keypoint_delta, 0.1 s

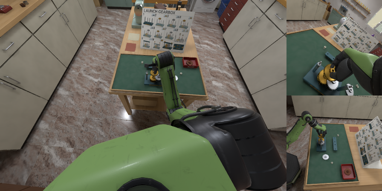R 80 513 447, 0 100 0, -2 0 100, 10, tips 15 34 124, 24 60 125, 6 58 125, -10 43 56. Base. Camera 639, 0 89 45, 100 0 0

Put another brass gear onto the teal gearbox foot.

R500499500500500510500500490t501513496i499492498m500495498r500499501 B500500500
